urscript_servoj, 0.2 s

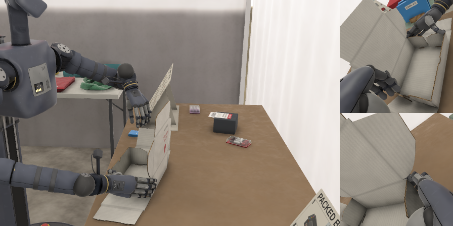R joints 34 50 -55 82 140 -29 -4, 571 -158 850, -7 96 -29, 99 4 -12, 96, tips 15 -36 106, 21 130 107, 4 130 108, -12 131 104, -30 124 85. L joints 53 42 -52 121 56 -76 23, 488 89 957, 3 -3 -100, -74 67 -5, 46, tips 15 -16 125, 21 -77 125, 4 -77 126, -12 -77 122, -28 -80 110. Torso joints 677. Base. Camera 1026 -1304 1516, -26 91 -33, 96 27 1
servoj([0.5977, 0.8678, -0.9607, 1.4341, 2.4393, -0.4999, -0.0748]) # right
rq_move(0) # right
set_thumb([0.015, -0.036, 0.106]) # right
set_index([0.021, 0.130, 0.107]) # right
set_middle([0.004, 0.130, 0.108]) # right
set_ring([-0.012, 0.131, 0.104]) # right
set_little([-0.030, 0.124, 0.085]) # right
servoj([0.9279, 0.7326, -0.9070, 2.1134, 0.9828, -1.3224, 0.3978]) # left
rq_move(134) # left
set_thumb([0.015, -0.016, 0.125]) # left
set_index([0.021, -0.077, 0.125]) # left
set_middle([0.004, -0.077, 0.126]) # left
set_ring([-0.012, -0.077, 0.122]) # left
set_little([-0.028, -0.080, 0.110]) # left
set_torso([0.677])
set_base([0.000, 0.000, 0.0000])

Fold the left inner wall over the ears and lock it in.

servoj([0.5787, 0.8554, -0.9407, 1.4239, 2.4454, -0.5039, -0.1112]) # right
set_thumb([0.006, -0.035, 0.107]) # right
set_index([0.021, 0.128, 0.107]) # right
set_middle([0.004, 0.131, 0.108]) # right
set_ring([-0.013, 0.132, 0.104]) # right
set_little([-0.031, 0.125, 0.083]) # right
servoj([0.9285, 0.7715, -0.8945, 2.0698, 1.0724, -1.2806, 0.2646]) # left
rq_move(135) # left
set_thumb([0.015, -0.017, 0.125]) # left
set_little([-0.028, -0.080, 0.109]) # left
set_base([0.000, 0.000, 0.0001])
